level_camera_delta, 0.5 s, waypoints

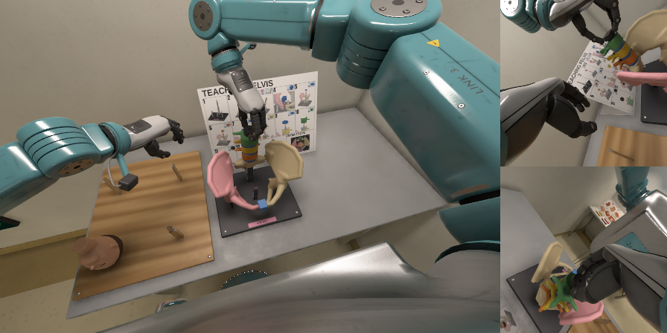R -2 312 334, 0 100 0, 52 0 -85, 28, tips 15 25 125, 24 68 125, 6 68 125. L -207 356 314, 2 95 32, -50 29 -82, 32, tips 15 -23 125, 23 -70 126, 7 -70 125. Base. Head -15 55. Camera 576, 0 82 57, 100 0 0

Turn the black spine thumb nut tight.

R500500499500546500482t502514496i499494498m500494498 L500500500500500500499t500500500i500500500m500499500 B500500500
